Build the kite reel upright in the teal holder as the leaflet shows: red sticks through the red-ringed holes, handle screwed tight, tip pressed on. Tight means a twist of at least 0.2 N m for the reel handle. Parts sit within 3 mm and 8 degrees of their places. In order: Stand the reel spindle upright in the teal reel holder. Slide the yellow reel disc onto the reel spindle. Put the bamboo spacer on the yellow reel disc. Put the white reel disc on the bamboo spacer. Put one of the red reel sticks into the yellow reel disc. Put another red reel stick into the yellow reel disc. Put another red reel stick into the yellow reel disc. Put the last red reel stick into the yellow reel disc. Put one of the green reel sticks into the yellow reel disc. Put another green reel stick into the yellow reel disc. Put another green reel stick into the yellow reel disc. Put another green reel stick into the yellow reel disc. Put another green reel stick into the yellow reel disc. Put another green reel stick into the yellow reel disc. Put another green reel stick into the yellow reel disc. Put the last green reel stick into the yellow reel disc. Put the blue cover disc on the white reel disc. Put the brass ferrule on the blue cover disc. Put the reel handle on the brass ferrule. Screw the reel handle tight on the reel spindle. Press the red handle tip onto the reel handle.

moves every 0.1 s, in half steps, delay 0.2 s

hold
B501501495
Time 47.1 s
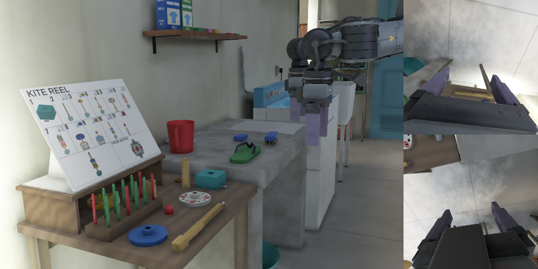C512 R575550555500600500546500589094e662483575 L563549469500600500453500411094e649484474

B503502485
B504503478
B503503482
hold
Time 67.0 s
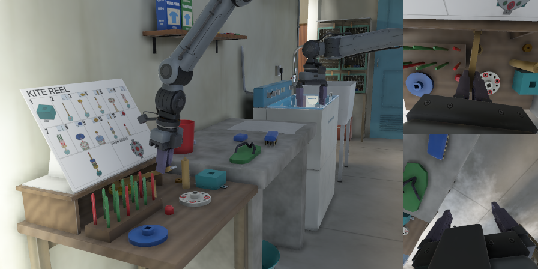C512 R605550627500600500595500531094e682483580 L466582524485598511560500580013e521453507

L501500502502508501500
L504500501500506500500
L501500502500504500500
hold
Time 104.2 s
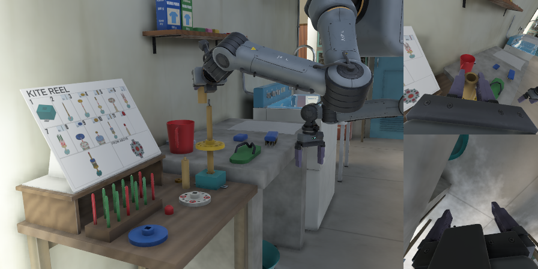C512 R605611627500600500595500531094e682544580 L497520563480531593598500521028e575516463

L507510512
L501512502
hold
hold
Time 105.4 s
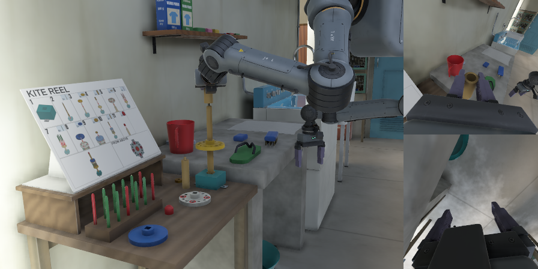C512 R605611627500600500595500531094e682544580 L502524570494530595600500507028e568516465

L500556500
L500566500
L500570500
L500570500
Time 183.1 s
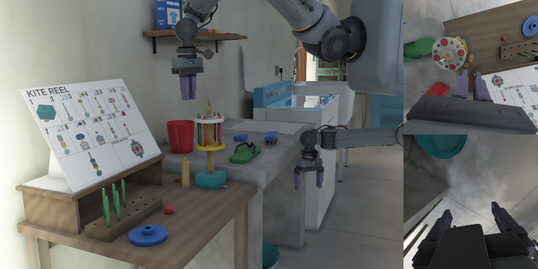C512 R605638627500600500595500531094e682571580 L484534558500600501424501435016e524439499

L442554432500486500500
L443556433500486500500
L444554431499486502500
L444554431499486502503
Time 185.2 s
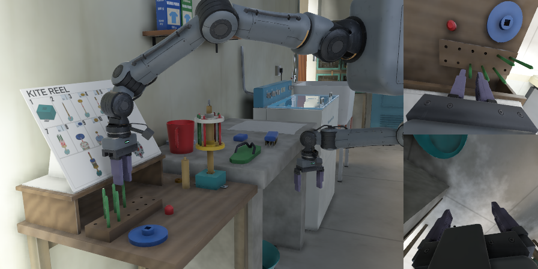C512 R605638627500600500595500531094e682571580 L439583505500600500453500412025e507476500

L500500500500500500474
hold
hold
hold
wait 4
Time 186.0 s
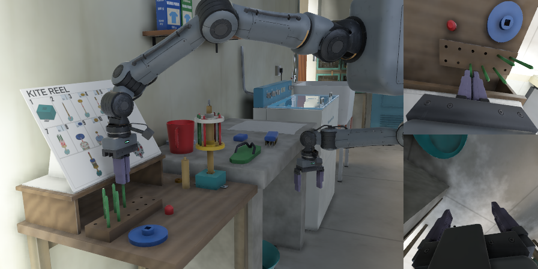C512 R605638627500600500595500531094e682571580 L439583505500600500453500412006e507475500

L500486500
L500462500
L498438499
L500424500e515448498
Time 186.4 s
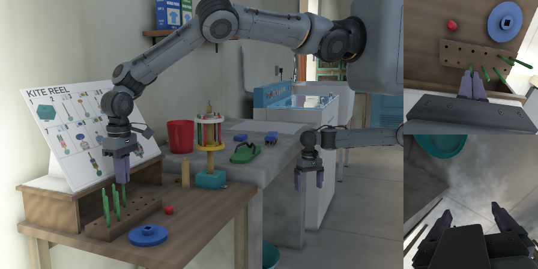C512 R605638627500600500595500531094e682571580 L439582505500600500453500412006e507475500

L516424510500506500500
L544434530500516500500
L565444544500524500500
L573448551501528498500
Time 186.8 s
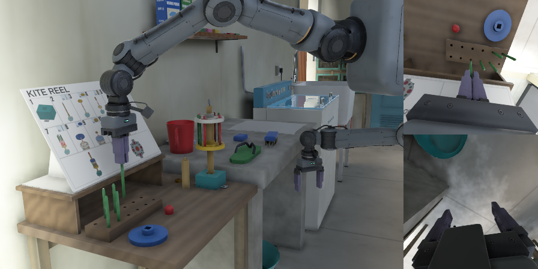C512 R605638627500600500595500531094e682571580 L440567506500600500451499413006e511464498

L575448553501528498500
L575448553501528498500
L575450553501528498500
L577450554501528498500e541450494
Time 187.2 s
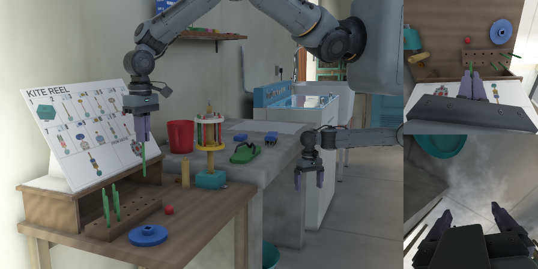C512 R605638627500600500595500531094e682571580 L454556515499600499437499422006e520449493

L577448554501530498500e542452497
L575448553501530498500e539462492
L575450553501528498500e531486475
L575450553501528498500e519510462
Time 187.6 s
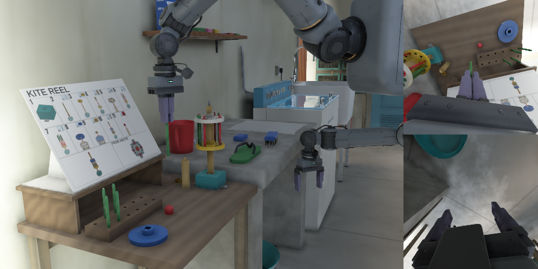C512 R605638627500600500595500531094e682571580 L472544528499600499420499440006e530438491

L575450553501530498500e507524460
L575448553501530498500e506512477
L575448553501528498500
L576448556501528498500
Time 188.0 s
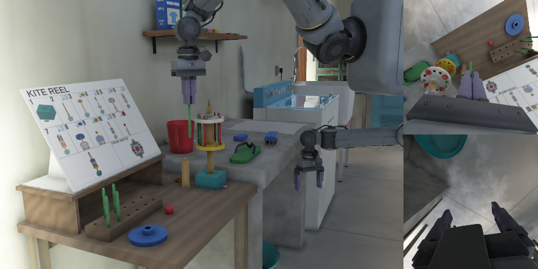C512 R605638627500600500595500531094e682571580 L489532540499600500409499459006e535438484

L571454560501528498500
L561460566501528498500
L544476574501526498500
L524496579501522498500
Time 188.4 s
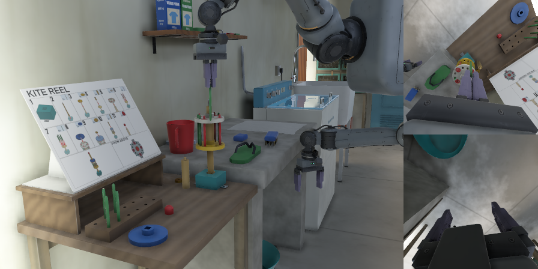C512 R605638627500600500595500531094e682571580 L505521551499600500402499479006e537435485

L512510563501516498500
L504518530
L500518506
L500510500
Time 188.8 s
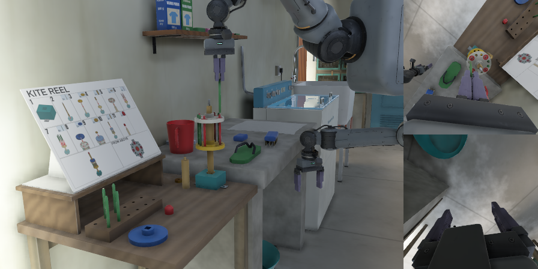C512 R605638627500600500595500531094e682571580 L512519567500600499400500496006e531434496

hold
hold
L500504500502500501500
L500510500502500499500
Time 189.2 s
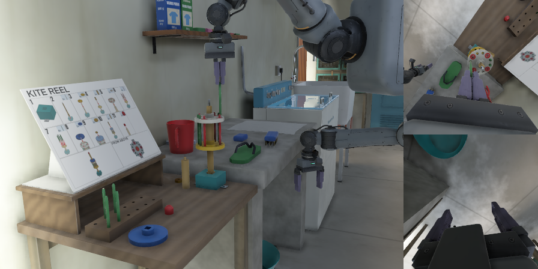C512 R605638627500600500595500531094e682571580 L512521567500600500400500496006e529435496

L500516500e496504499
L500526500e493506502
L500548500e482516506
L500568500
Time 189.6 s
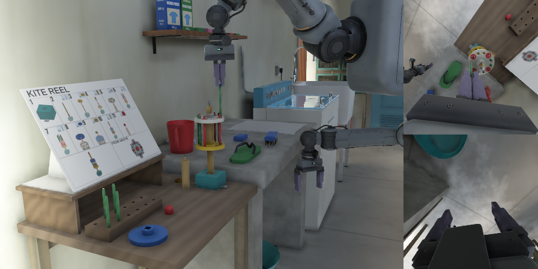C512 R605638627500600500595500531094e682571580 L512523568500600501400501496006e529436496

L500576500
L500574500
L500560500
L500542500
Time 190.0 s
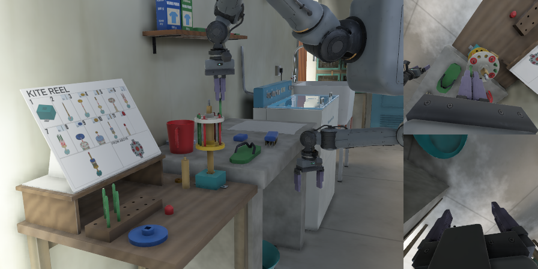C512 R605638627500600500595500531094e682571580 L512537568501600501400501496006e523441498

L500526500
L500516500
hold
L500502500
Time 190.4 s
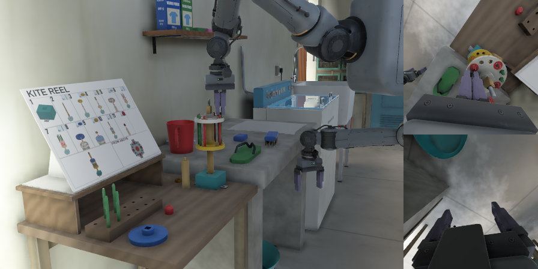C512 R605638627500600500595500531094e682571580 L512547567501600501400501496006e519446500

hold
hold
L500502500500500500510
hold
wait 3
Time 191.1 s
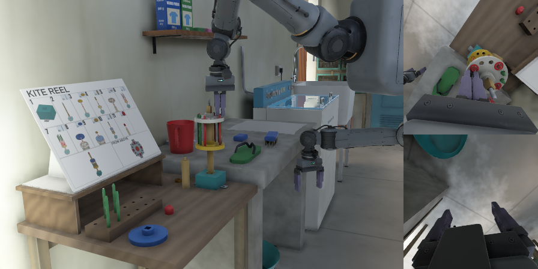C512 R605638627500600500595500531094e682571580 L512548568500600501400500496006e518446500

hold
L501488498
L499470496
L490468475500502500500
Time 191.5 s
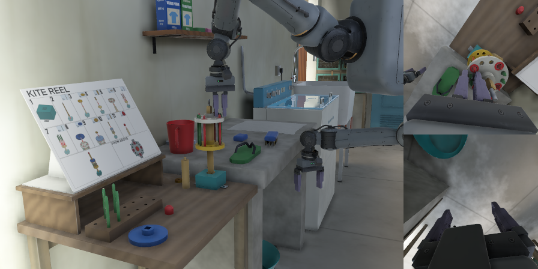C512 R605638627500600500595500531094e682571580 L512548568500600501400500496016e518447500

L478484436500506500500
L469498409500510500500
L467504400500510500500
L459508404499510502500e547492448
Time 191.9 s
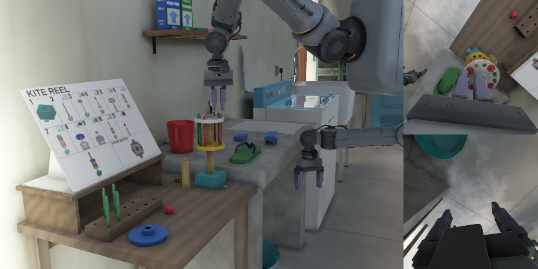C512 R605638627500600500595500531094e682571580 L509543561500600501400500499016e524443493

L452512410499510502500e531508454
L441520418498510499504e516510471
L433526424498510499500
L429530427498510501506
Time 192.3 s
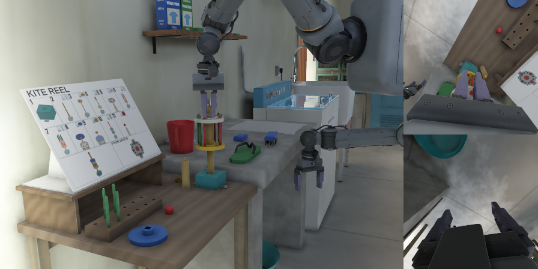C512 R605638627500600500595500531094e682571580 L500545540500600501400500506016e534441481

L426530430499510502500
L423532432500510500509
L423532434499510502500
L421534441499510502500
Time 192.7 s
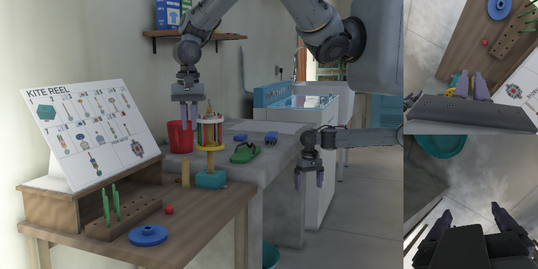C512 R605638627500600500595500531094e682571580 L485551524500600501401500514016e534443480

L419538447498508501500
L415542454498508501500
L411544462499508502500
L410546465500508500500
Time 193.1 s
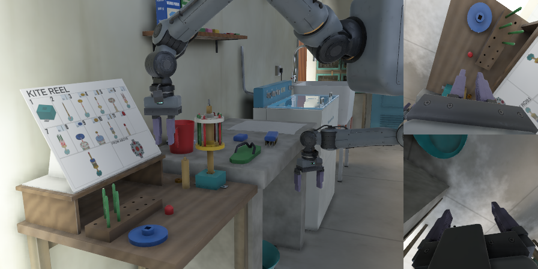C512 R605638627500600500595500531094e682571580 L470558511500600500402500521025e526448484

L412546466500506500500
L413548470499506502500
L418548474499506502500
L441548480499504502500
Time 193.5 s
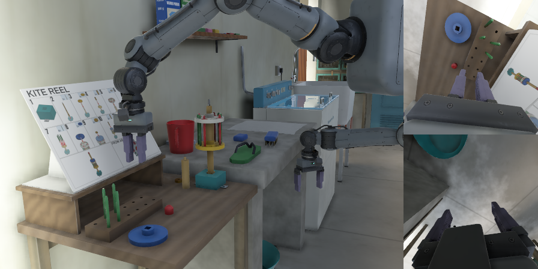C512 R605638627500600500595500531094e682571580 L448569501501600500404501527025e515461492

L470548490499502502500
L490542499
L499532502
L499518504
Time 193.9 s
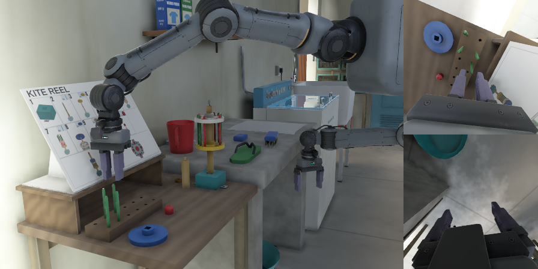C512 R605638627500600500595500531094e682571580 L435579496500600500405500530025e507476500

hold
hold
hold
hold
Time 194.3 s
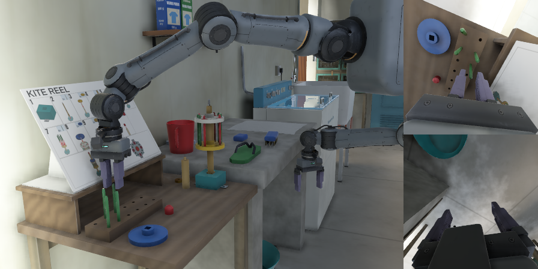C512 R605638627500600500595500531094e682571580 L435584496500600500405500530025e506480501

L500500500500500500474
hold
hold
hold
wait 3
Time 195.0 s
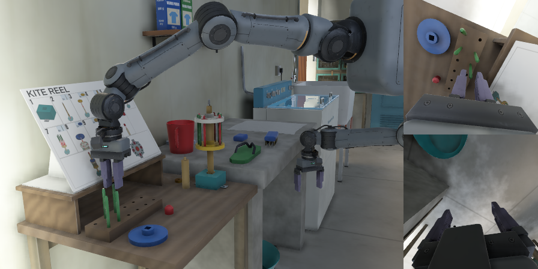C512 R605638627500600500595500531094e682571580 L435583496500600500405500530015e506479501

hold
L501486498
L501462498
L500440500
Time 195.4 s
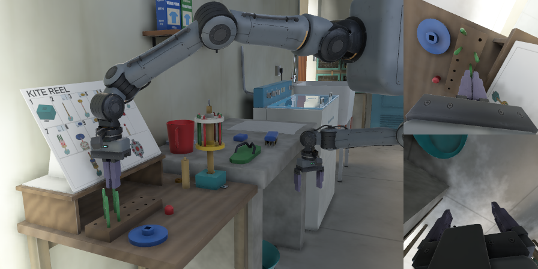C512 R605638627500600500595500531094e682571580 L435583496500600500405500530006e506479501

L499426502
L513424512501504498500
L535432530501510498500
L554440546500514500500
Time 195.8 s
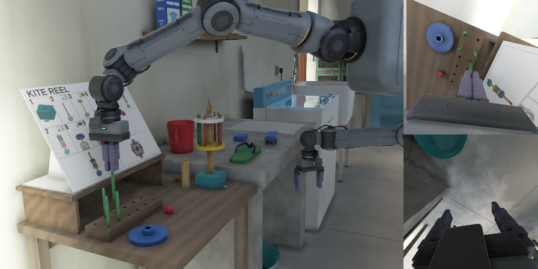C512 R605638627500600500595500531094e682571580 L435572496499600500405499530006e508471500

L563444552500516500500
L564444554501518498500
L564444556501518498500
L565442559501518498500
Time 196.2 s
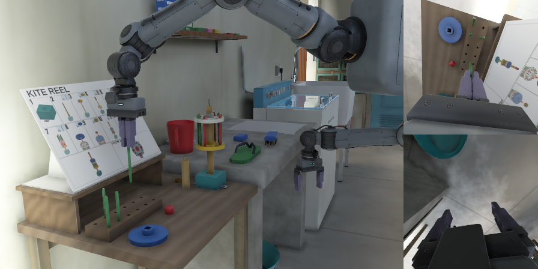C512 R605638627500600500595500531094e682571580 L447556506499600499409499541006e516455495

L565444557501518498500
L565444557502518499500
L565446559502518499500
L567450559501518498500
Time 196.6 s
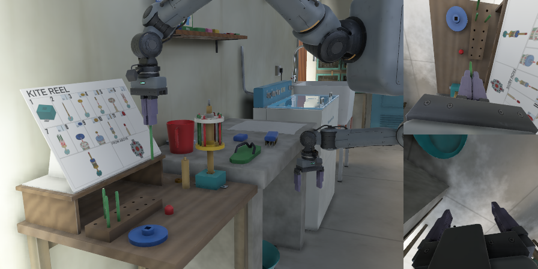C512 R605638627500600500595500531094e682571580 L461543519499600499415500553006e525443492

L569454560501518498500e527476491
L570460562501520498500e515502475
L570464562501520498500e505516474
L572466565501520498500e505506489
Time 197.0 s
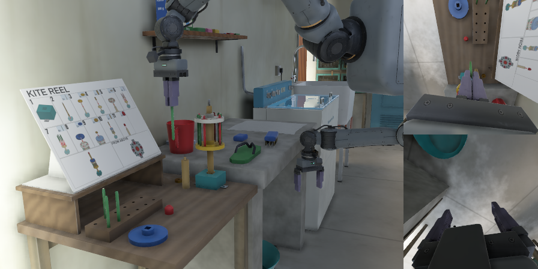C512 R605638627500600500595500531094e682571580 L474533530499600500422500563006e533436490

R500500500 L574466565501520498500
L574466565501520498500
L574466565501520498500
L568470562501520498500
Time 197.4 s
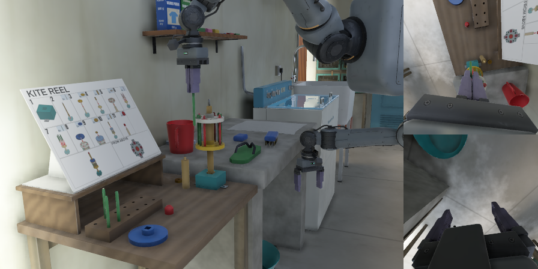C512 R605638627500600500595500531094e682571580 L492525546499600500435500576006e535436486

L560480553501518498500
L543496539501512498500
L520512520
L505516505
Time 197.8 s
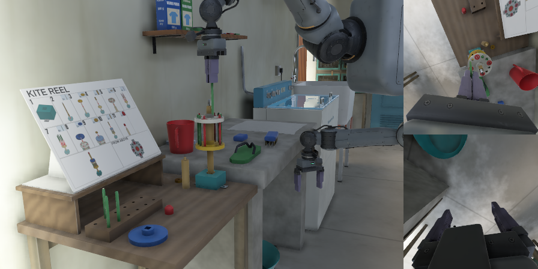C512 R605638627500600500595500531094e682571580 L506519558500600499446500584006e535434490

hold
L498502499502500501500
hold
L500500500
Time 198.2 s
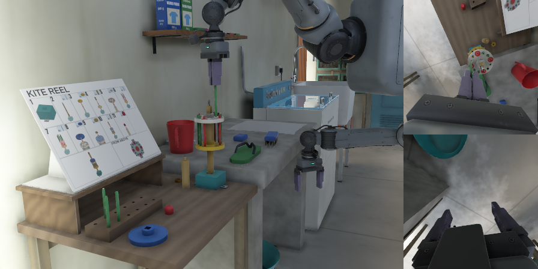C512 R605638627500600500595500531094e682571580 L507521559500600500447500584006e533435490

L500502500
L500504500500498500500
L500512500
L500518500
L500534500
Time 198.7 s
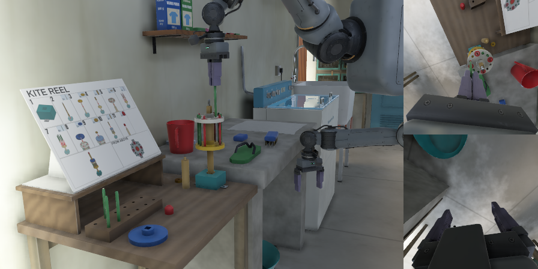C512 R605638627500600500595500531094e682571580 L507522559500600500446500584006e533435490

L500558500
L499574502499498502500
L500578500
L500570500500500500500
